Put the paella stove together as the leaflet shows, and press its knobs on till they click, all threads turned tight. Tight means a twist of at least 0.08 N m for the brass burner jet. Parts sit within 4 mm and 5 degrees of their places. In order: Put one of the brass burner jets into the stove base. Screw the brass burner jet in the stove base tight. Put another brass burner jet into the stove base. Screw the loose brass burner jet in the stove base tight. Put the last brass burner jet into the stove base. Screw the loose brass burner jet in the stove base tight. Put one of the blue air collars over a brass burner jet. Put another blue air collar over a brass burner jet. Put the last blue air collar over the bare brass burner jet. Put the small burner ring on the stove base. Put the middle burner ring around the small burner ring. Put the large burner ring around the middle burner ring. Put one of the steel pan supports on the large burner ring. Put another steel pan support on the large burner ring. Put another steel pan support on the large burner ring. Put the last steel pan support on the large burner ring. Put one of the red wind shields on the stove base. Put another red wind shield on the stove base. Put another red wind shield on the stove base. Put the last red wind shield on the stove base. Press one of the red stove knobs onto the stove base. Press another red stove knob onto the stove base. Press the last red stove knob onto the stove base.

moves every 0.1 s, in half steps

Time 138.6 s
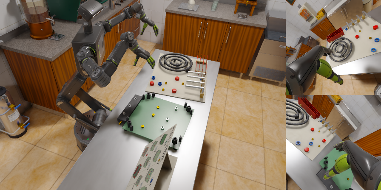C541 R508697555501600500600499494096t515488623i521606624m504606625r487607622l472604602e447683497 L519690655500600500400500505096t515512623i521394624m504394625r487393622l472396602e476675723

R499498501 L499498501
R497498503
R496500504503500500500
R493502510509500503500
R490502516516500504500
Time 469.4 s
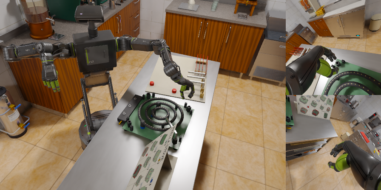C541 R386694490500600498532499405024t515528625i523566625m506566625r490540566l478539559e310673538 L576719505508598482407501463029t515475624i524432626m506431625r490460566l479461560e533675577

B473523500
B481516500
B491507500
hold
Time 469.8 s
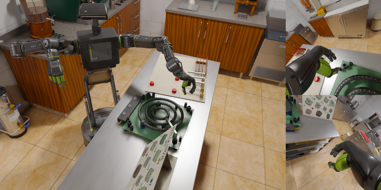C541 R390694498500600498532499405024t515528625i523566625m506566625r490540566l478539559e314673548 L579719513508598482407501463029t515475624i524432626m506431625r490460566l479461560e537675587

hold
hold
hold
hold
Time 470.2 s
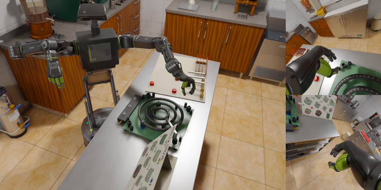C541 R389695497500600499532499405024t515528625i523566625m506566625r490540566l478539559e314673548 L578719511508598482407501464029t515475624i524432626m506431625r490460566l479461560e537675587

hold
hold
hold
L512498517503514500500
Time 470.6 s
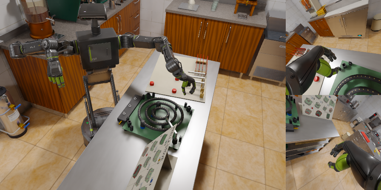C541 R389695497500600499532499405024t515528625i523566625m506566625r490540566l478539559e314673548 L578719512508598483406501465029t515475624i524432626m506431625r490460566l479461560e537675587

L525498538506530503500
L538496556510546504500
L541496561513558501500
L542498560514564500500
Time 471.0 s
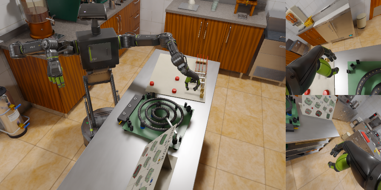C541 R389695497500600499532499405024t515528625i523566625m506566625r490540566l478539559e314673548 L586719523502599489400502501029t515475624i524432626m506431625r490460566l479461560e546676603

R499498501 L539498554514568500500e531512580
L536498552516570498500e524512573
L534498552515570495500e518514570
L531498552515570493500e514516563
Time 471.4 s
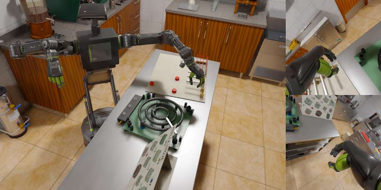C541 R389695497500600499532499405024t515528625i523566625m506566625r490540566l478539559e314673548 L594719535501600501413501550029t515475624i524432626m506431625r490460566l479461560e552679619

L529498550514570491500
L529498550511570488500
L531500552510570487500
L532500553510570487500
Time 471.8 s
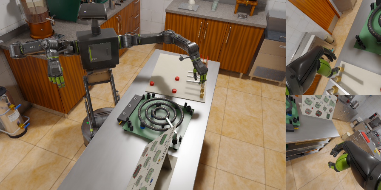C541 R389695497500600499532499405024t515528625i523566625m506566625r490540566l478539559e314673548 L602720546511599506450500586029t515475624i524432626m506431625r490460566l479461560e554683631

L532502553507570487500
L534504557505570486500
L534508560504568484500
L535518562501566484500
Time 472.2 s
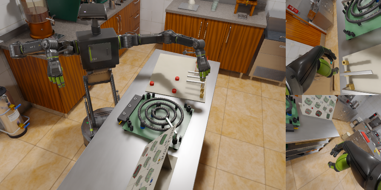C541 R389695497500600499532499405024t515528625i523566625m506566625r490540566l478539559e314673548 L610721558524597501498500600029t515475624i524432626m506431625r490460566l479461560e555687638

L534530557500560486500
L522536541500542489500
L510536521500522494500
L503520508500510497500
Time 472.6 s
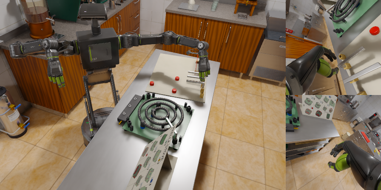C541 R390695497500600499532499405024t515528625i523566625m506566625r490540566l478539559e314673548 L615729565529596494524499597029t515475624i524432626m506431625r490460566l479461560e555690639

L500504503
hold
hold
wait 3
L494496500
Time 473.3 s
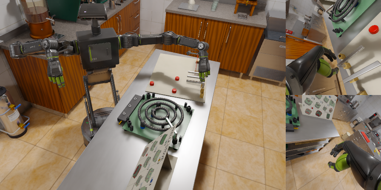C541 R389695497500600499532499405024t515528625i523566625m506566625r490540566l478539559e314673548 L615730565529595493525499597029t515475624i524432626m506431625r490460566l479461560e555691639

L494496500
hold
hold
L497516500
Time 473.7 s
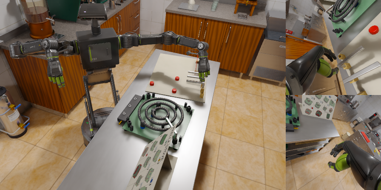C541 R389695497500600499532499405024t515528625i523566625m506566625r490540566l478539559e314673548 L614730565529595493525499597029t515475624i524432626m506431625r490460566l479461560e555691640

L497534500499500501500e499504504
L499540501e499500501
L499532501e500504503
L497518503
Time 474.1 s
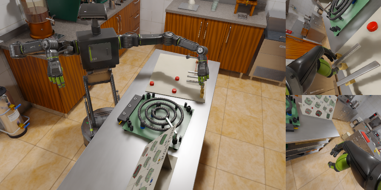C541 R389695497500600499532499405024t515528625i523566625m506566625r490540566l478539559e314673548 L614738564528596493525500597029t515475624i524432626m506431625r490460566l479461560e555691640

hold
L497496500
hold
Lt500495500i500506500m500505500
hold
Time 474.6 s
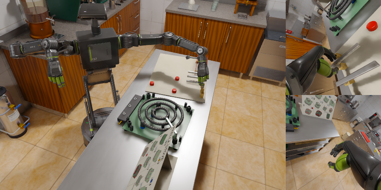C541 R389695497500600499532499405024t515528625i523566625m506566625r490540566l478539559e314673548 L614738564529596493525500597027t515474624i524433626m506432626r490460566l479461560e555692640

Lt500495500i500507500m500505500
Lt500495500i500507500m500506500
Lt500496500i500507500m500505500
Lt500496500i500507500m500506500
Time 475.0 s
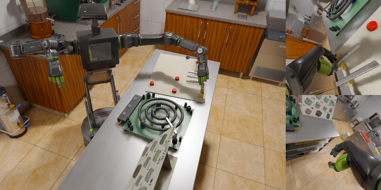C541 R389695497500600499532499405024t515528625i523566625m506566625r490540566l478539559e314673548 L614738564529596493525500597012t515468625i524442626m506440626r490460566l479461560e555692640

Lt500495500i500507500m500506500
Lt500500499i500502499m500506500
Lt500497499i499504498m500501499
Lt501488496i498508497m500504497r500500499l500500499
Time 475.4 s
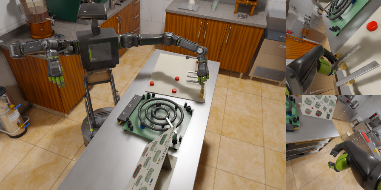C541 R389695497500600499532499405024t515528625i523566625m506566625r490540566l478539559e314673548 L614738564529596493525500597009t515469625i524445626m506445626r490460566l479461560e555692640

Lt502478493i498511496m500506496r500500497l500500497
Lt503474490i497514495m499510495l501500497
Lr500500497
Lr500500497l501499498
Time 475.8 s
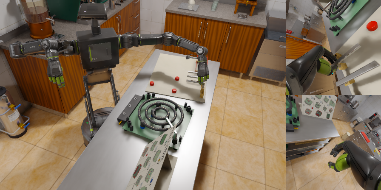C541 R389695497500600499532499405024t515528625i523566625m506566625r490540566l478539559e314673548 L614738564528596493525500597007t515466624i525445626m506445625r490460562l479461557e555692640

Lt502476491i496514494l500500498
Lr500500497l500500498
Lr500500497l500500498
L496494502
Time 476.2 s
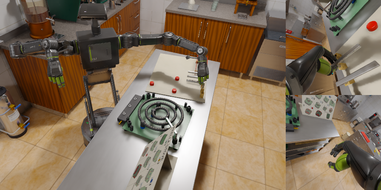C541 R389695497500600499532499405024t515528625i523566625m506566625r490540566l478539559e314673548 L614738564528596493525500597006t515466624i524445626m506445625r491460559l479460554e555692640

L496480502t503476491r499499498l500499498
L496464502
L496454502
L493454502r500499499l500499499
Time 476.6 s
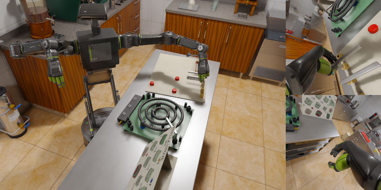C541 R389695497500600499532499405024t515528625i523566625m506566625r490540566l478539559e314673548 L614732565528596493525500597007t515466624i524446626m506444625r490459557l478459552e555691640

L491450495
L488450486500496500500
L475450462499488504500r500499499l500500499
L458452437497480509500
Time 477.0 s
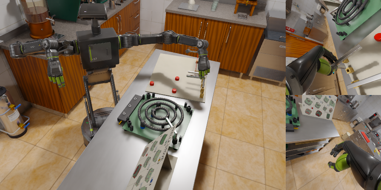C541 R390694497500600499532499405024t515528625i523566625m506566625r490540566l478539559e314673548 L611722559527596493519501598006t515466624i524446626m506444625r490458556l478458551e555688638

L446464415496472510500
L440476404495466511500e496480466
L437488401492464511500e498478459
L437492401492462511500
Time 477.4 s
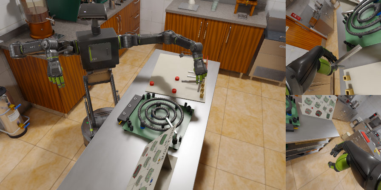C541 R389695497500600499532499405024t515528625i523566625m506566625r490540566l478539559e314673548 L598718538520598495494506600006t515466624i524446626m506444625r490458556l478459551e554684630

L437496401492462511500
L439496402490466510500
L440496406489470509500
L445498416490474507500
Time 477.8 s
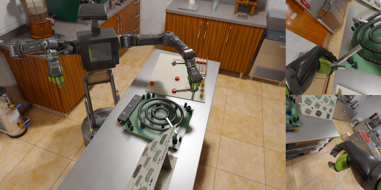C541 R389695497500600499532499405024t515528625i523566625m506566625r490540566l478539559e314673548 L585718516514599493470511595006t515466624i524446626m506444625r490458556l478459551e552681617

L462510444494484503500e486488456
L480520472496492502500
L493512493
hold
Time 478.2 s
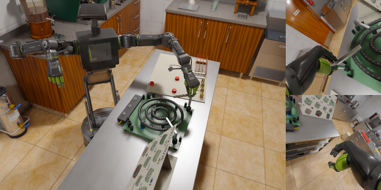C541 R389695497500600499532499405024t515528625i523566625m506566625r490540566l478539559e314673548 L581722510514599491464513593006t515466624i524446626m506444625r490458556l478459551e550680611

hold
L499496501
hold
hold
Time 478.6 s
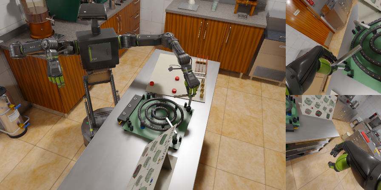C541 R389695497500600499532499405024t515528625i523566625m506566625r490540566l478539559e314673548 L582722510514599491464513593006t514466624i524446626m506444625r490458556l478459551e550680611

hold
Lt504476490i496514494r500499500
hold
hold
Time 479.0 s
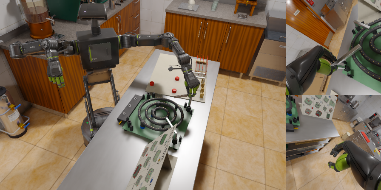C541 R389695497500600499532499405024t515528625i523566625m506566625r490540566l478539559e314673548 L582722510514599491465513593006t515466624i523445626m506444625r490457556l478459551e550680611

L499496504
hold
hold
hold
L501498501499500501500
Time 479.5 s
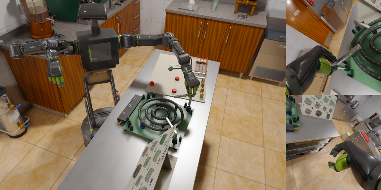C541 R389695497500600499532499405024t515528625i523566625m506566625r490540566l478539559e314673548 L582722510514599491465513593006t515466624i523445626m506444625r490457556l478459551e550680611

L503500500497498503500
L504504498496496504500
L503506500496498504500
L500508500
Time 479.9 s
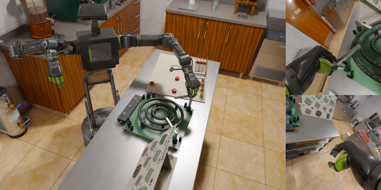C541 R389695497500600499532499405024t515528625i523566625m506566625r490540566l478539559e314673548 L583724510511599489463514592006t515466624i523445626m506444625r490457556l478459551e551681611

L500506503
L500500506
L502496510
L500496511
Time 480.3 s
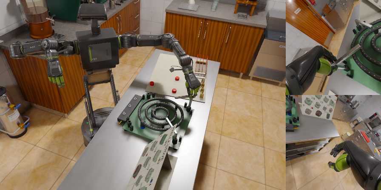C541 R389695497500600499532499405024t515528625i523566625m506566625r490540566l478539559e314673548 L583724511511599489463514592006t515466624i523445626m506444625r490457556l478459551e551681612

L499498507
L497502500504500498500
L496504496508500497500
L494504492510500496500
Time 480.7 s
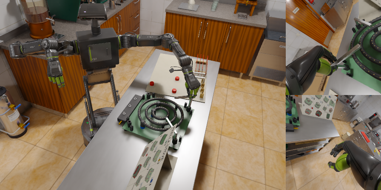C541 R389695497500600499532499405024t515528625i523566625m506566625r490540566l478539559e314673548 L583725510513599493463512592006t515466624i523445626m506444625r490457556l478459551e551681611

L494502492510498496500
L493502493510500496500
L493502493510500496500
L494502492507500496500
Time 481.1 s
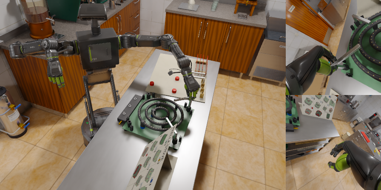C541 R389695497500600499532499405024t515528625i523566625m506566625r490540566l478539559e314673548 L582727508516599500463506593006t515466624i523445626m506444625r490457556l478459551e549680606

L494504492507500496500
L494506494507500496500
L496506496506500497500
L496506499504500498500
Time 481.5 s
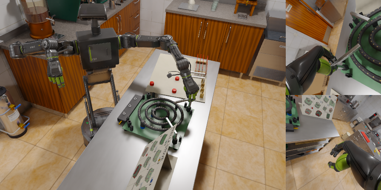C541 R389695497500600499532499405024t515528625i523566625m506566625r490540566l478539559e314673548 L581729507518598504463503593006t515466624i523445626m506444625r490457556l478459551e547680602

L497508500
L499508501
L500508503
L497508503
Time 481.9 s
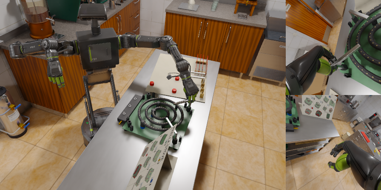C541 R389695497500600499532499405024t515528625i523566625m506566625r490540566l478539559e314673548 L581731507518598505463502593006t515466624i523445626m506444625r490457556l478459551e547681601

L497508503
L497508503
L500508503
L500508503
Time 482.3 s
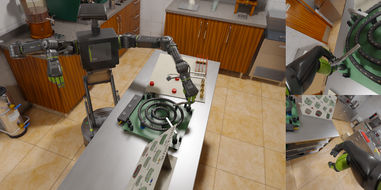C541 R389695497500600499532499405024t515528625i523566625m506566625r490540566l478539559e314673548 L581734507518598505463502593006t515466624i523445626m506444625r490457556l478459551e547682601

L499508501
L497508503
L497508503
L499496501
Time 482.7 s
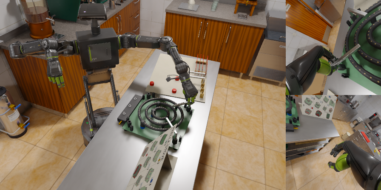C541 R389695497500600499532499405024t515528625i523566625m506566625r490540566l478539559e314673548 L581735507519598504463503593006t515466624i523445626m506445625r490457556l478459551e547683602

L500496503
hold
hold
hold
hold
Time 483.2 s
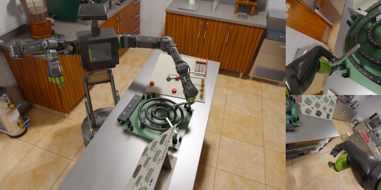C541 R389695497500600499532499405024t515528625i523566625m506566625r490540566l478539559e314673548 L581735507518598505463502593006t515466624i523445626m506445625r490457556l478459551e547683602

Lt503477492i497514495m500509496
Lt501489497i499507498m500504498
L500496503t500501500i501500500m499500500
Lt500502500i500498500m499498500
Lt500504500i500495500m500496500
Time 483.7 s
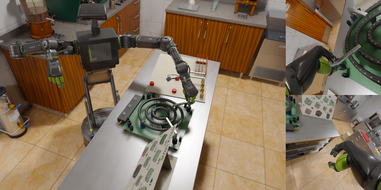C541 R389695497500600499532499405024t515528625i523566625m506566625r490540566l478539559e314673548 L581734507518598505463502593010t515469624i524444627m505443625r490457556l478459551e547683602

Lt500510500i499488499m501488500r500501502l500501502
Li500487499r500503504l500501503
Lt500503500i500492499r500502506l501503504
Lm500498500r500501503l501501505
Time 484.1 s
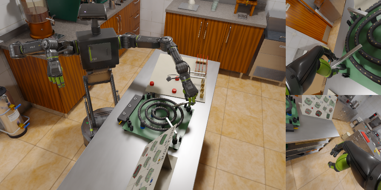C541 R389695497500600499532499405024t515528625i523566625m506566625r490540566l478539559e314673548 L581734507518598505463502593030t515477624i523431626m506432625r490460560l478460554e547683602

L500488503500498500500r500500502
L503468508499494501500r500500502l500499503
L509448522497480503500l500500502
L524444548496458507500r500500502
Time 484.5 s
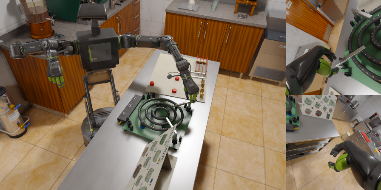C541 R389695497500600499532499405024t515528625i523566625m506566625r490540566l478539559e314673548 L582729509517598505457503590029t515475624i523431625m506432625r490460563l478460558e548680603

L534452569493440510500r500500502
L540470577492430511500r500500502l501500501
L540484577490426510500r500500502e508486530
L537492574490426507500e505488527
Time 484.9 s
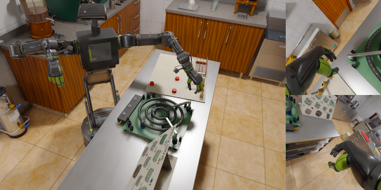C541 R389694497500600499532499405024t515528625i523566625m506566625r490540566l478539559e314673548 L590722524506600504419503559029t515475624i523431625m506432625r490460565l479461559e550677612

L534494571490426507500e503494525
L533496570489426506500e505500518
L531496569487426505500e503500517
L531498569487426502500e503502511
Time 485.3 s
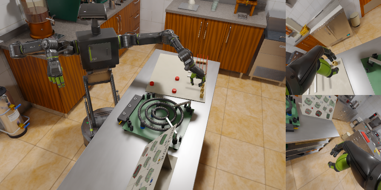C541 R389695497500600499532499405024t515528625i523566625m506566625r490540566l478539559e314673548 L597721538501600497400502508029t515475624i523431625m506432625r490460566l479461560e551676617

L531498569487428499500e503502508
L531498566486428497500e502502507
L531500569487426496500
L530500570489426495500
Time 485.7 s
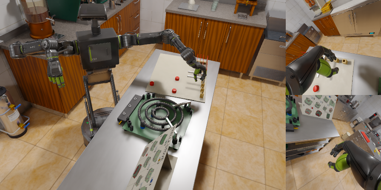C541 R389695497500600499532499405024t515528625i523566625m506566625r490540566l478539559e314674548 L604721553507599488411501455029t515475624i523431625m506432625r490460566l479461560e552677619

L530500570489428492500
L533502573490428490500
L534506577491428489500
L536514578494432489500e500506494
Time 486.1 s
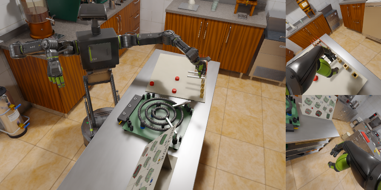C541 R389695497500600499532499405024t515528625i523566625m506566625r490540566l478539559e314673548 L612722568521597488447501415029t515475624i523431625m506432625r490460566l479461560e552680620

L533522570496442490500
L521530548497462494500
L509532525500482497500
L502516510
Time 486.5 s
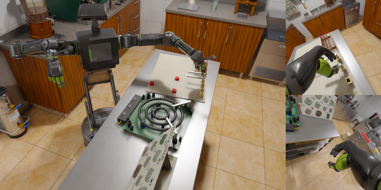C541 R389695497500600499532499405024t515528625i523566625m506566625r490540566l478539559e314673548 L618729579528596493475501403029t515475624i523431625m506432625r490460566l479461560e553682619

hold
L497496500
hold
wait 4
L497498500
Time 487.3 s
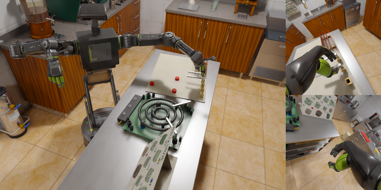C541 R389695497500600499532499405024t515528625i523566625m506566625r490540566l478539559e314673548 L618730579529596493475501403029t515475624i523431625m506432625r490460566l479461560e553682619

hold
hold
hold
L499516501499500499500
L499534501
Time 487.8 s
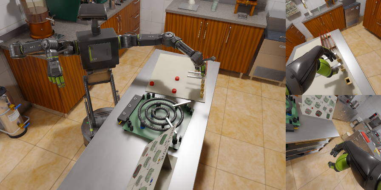C541 R389695497500600499532499405024t515528625i523566625m506566625r490540566l478539559e314673548 L618731579529595493475501403029t515475624i523431625m506432625r490460566l479461560e553683619

L500538503
L500530500
L499518501
hold
